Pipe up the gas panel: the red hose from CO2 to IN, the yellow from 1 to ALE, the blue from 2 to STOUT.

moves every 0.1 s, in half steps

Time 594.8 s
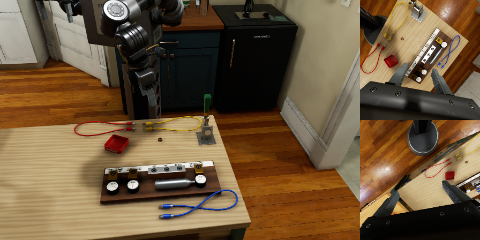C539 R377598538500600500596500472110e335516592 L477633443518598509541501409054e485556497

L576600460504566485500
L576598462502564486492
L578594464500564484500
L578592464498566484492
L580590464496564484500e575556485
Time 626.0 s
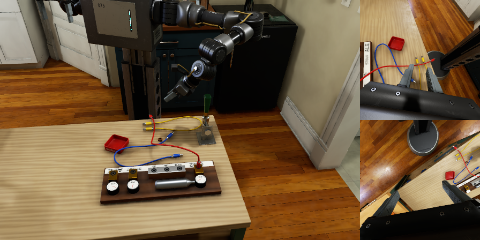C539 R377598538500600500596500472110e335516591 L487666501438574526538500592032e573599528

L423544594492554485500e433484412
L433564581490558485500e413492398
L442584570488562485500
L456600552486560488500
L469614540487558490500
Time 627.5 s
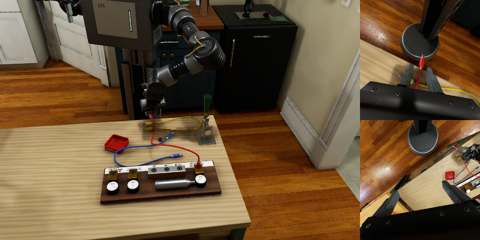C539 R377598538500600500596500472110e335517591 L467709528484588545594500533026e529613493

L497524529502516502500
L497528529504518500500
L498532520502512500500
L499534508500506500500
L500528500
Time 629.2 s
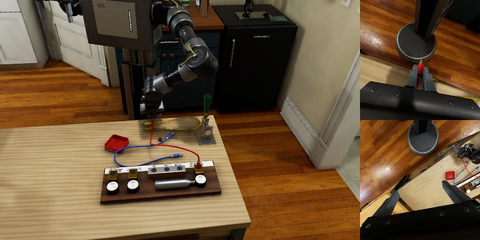C539 R377598538500600500596500472110e335517591 L466718532489587548597500523014e523620492

L516442470492496497500
L528426450483496496500
L545424426471492492500
Re500500500 L559434406462488489500e548416516
L567448391456486485500
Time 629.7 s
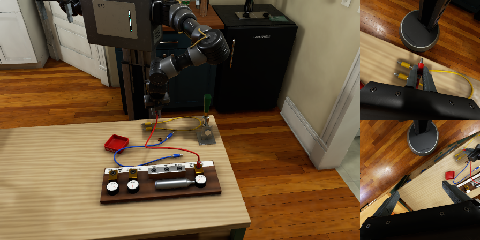C539 R377598538500600500596500472110e335517591 L475701517490595529596501529014e534603494

L570460383451486482500
L567468375449486478500
L562472367447484476500
L551474361449484476500e481470492
L541474360449484476500e466476484
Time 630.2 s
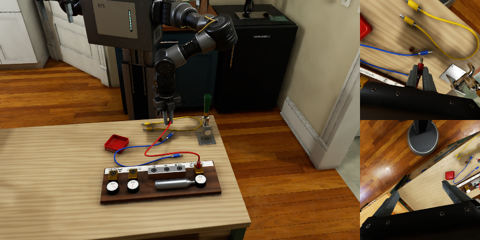C539 R377598538500600500596500472110e335516591 L491693486506599487591500542014e538592497

L527478358451484476500e440484473
L519482357452486474500e430498468
L515488357454486473500e419512466
L517498361456486473500e413522466
L521514373463488476500
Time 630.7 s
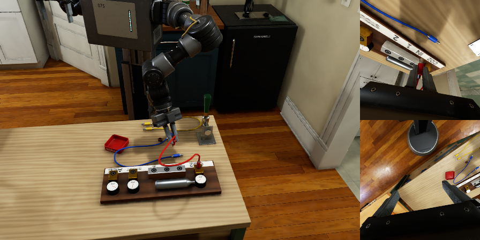C539 R377598538500600500596500472110e335517591 L497689450530583453584500554014e521592490

L523526390469492480500
L521530425478494487500
L517526458487498494500
L508516483494500497500
L503506496498500498500
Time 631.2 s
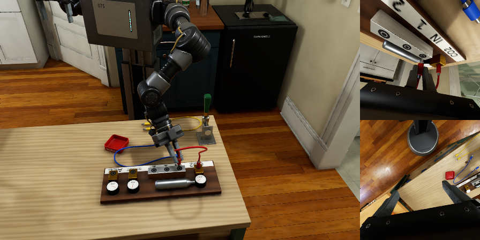C539 R377598538500600500596500472110e335517591 L501695432541570442582500558014e513601487

hold
hold
hold
hold
hold
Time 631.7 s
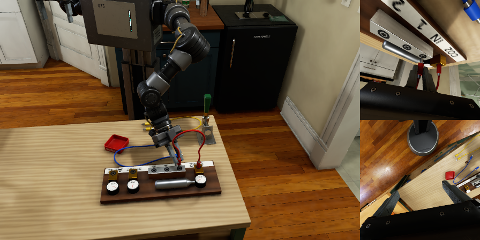C539 R377598538500600500596500472110e335517591 L501695432541570442582500558014e512601487

hold
hold
hold
hold
hold
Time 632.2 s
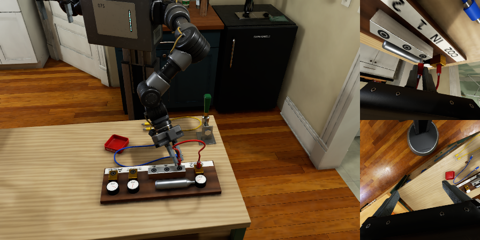C539 R377598538500600500596500472110e335517591 L501695433541570442582500558014e512601487

hold
hold
L502500500498500498500
L506502497
L506504497498500498500
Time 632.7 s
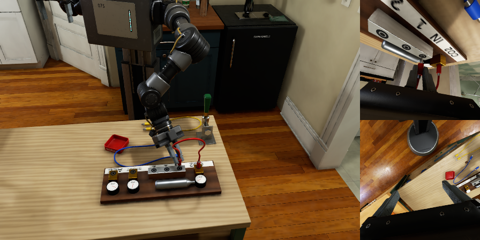C539 R377598538500600500596500472110e335517591 L502695432542569441582500558014e512601487

L504506500
L500512500
L500516500
L500518500
L500518500
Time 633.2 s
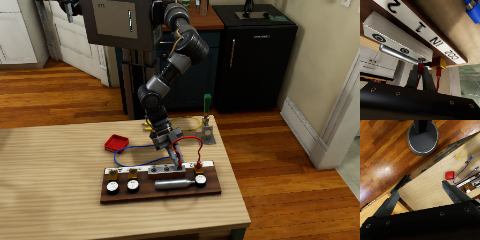C539 R377598538500600500596500472110e335517591 L502698432542569441582500558014e511603487

L502526500502500502500
L502530500
L502528500
L502530500504500501500
L502528500506500503500
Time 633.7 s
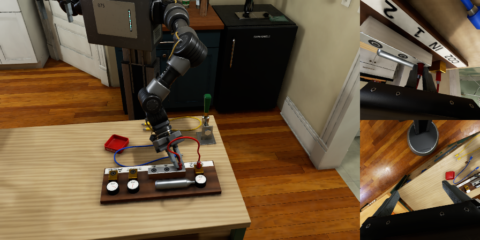C539 R377598539500600500596500472110e335517591 L502701432542569441582500558014e511606487

L502528500
hold
hold
hold
L502518500504500501500
L502510500502500502500
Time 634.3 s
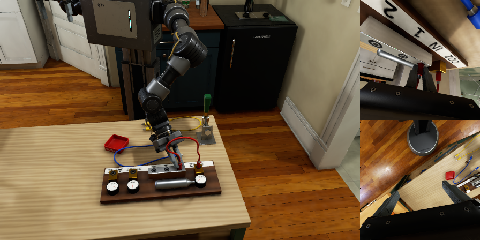C539 R377598539500600500596500472110e335517591 L502701432542569441581500558014e511606487

L502504500502500500500
L502500500e508506503
L502498500e508502501
L502498500500500500500e504502501
hold
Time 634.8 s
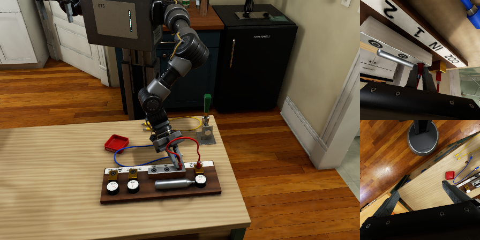C539 R377598538500600500596500472110e335517591 L502701432542569441582500558014e512606487

hold
hold
L500498500500500500519
hold
hold
L500500500
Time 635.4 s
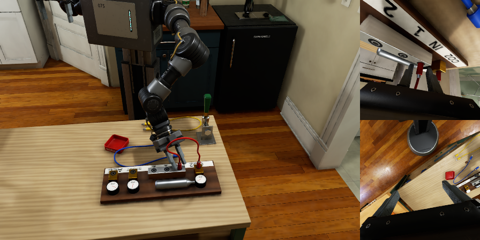C539 R377598538500600500596500472110e335517591 L502701432542569441582500558033e512606487

hold
hold
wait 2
L490494515502500502500
L476486535507500505500
L459466557518500512500
